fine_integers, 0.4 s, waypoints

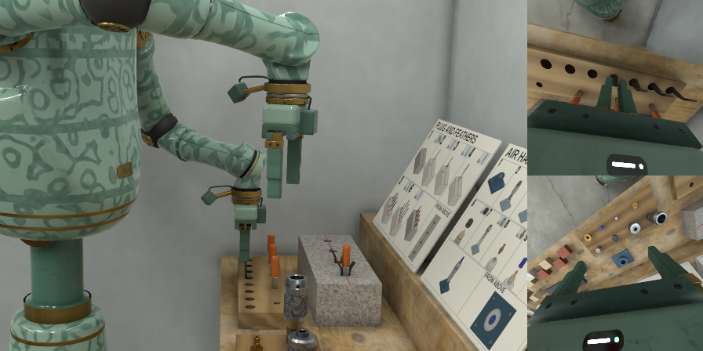R 471 -131 344, 0 0 -100, 0 100 0, 110. L 280 313 88, 0 0 -100, -30 95 0, 12. Base. Camera 722 -1196 548, -25 95 -17, 96 26 3
47096,-13053,34428,4,-31405,2,11000,28035,31308,8838,4781,-31017,-48,1209,0,0,0

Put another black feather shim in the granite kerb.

47104,-13063,34424,4,-31409,0,11000,28086,31249,12038,4642,-31031,15,8,15,5,0
